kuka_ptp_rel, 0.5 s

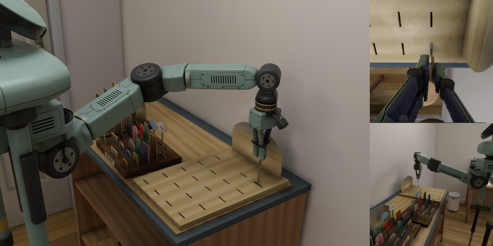R joints -9 109 92 67 72 95 40, 781 -273 146, 0 0 -100, 99 -17 0, 7. Torso joints 619. Base. Camera -196 -957 784, 62 66 -42, 73 -68 1

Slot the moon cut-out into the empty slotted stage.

PTP_REL {A1 0.38, A2 0.89, A3 -0.53, A4 -1.12, A5 -0.50, A6 1.15, A7 0.46}
GRIP(0.0)
